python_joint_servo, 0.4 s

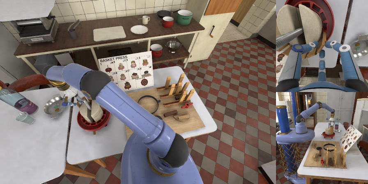R joints -45 55 3 59 -2 70 -10, 470 424 189, -5 -5 -100, 53 84 -7, 20, tips 0 -19 146, 15 9 146, -15 9 146. Torso joints 577. Base. Head -13 54. Camera 11 135 832, 57 -13 -81, -22 -97 0
arm.servo_j([-0.777, 0.967, 0.050, 1.026, -0.041, 1.221, -0.182])
arm.gripper.move(0.020)
arm.move_thumb(0.000, -0.019, 0.146)
arm.move_index(0.015, 0.009, 0.146)
arm.move_middle(-0.015, 0.009, 0.146)
torso.move(0.577)
base.move(0.000, 0.000, 0.000)
head.move(-0.225, 0.948)

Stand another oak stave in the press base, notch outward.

arm.servo_j([-0.772, 0.907, 0.052, 1.008, -0.040, 1.298, -0.182])
arm.gripper.move(0.022)
arm.move_index(0.016, 0.009, 0.147)
arm.move_middle(-0.016, 0.009, 0.146)
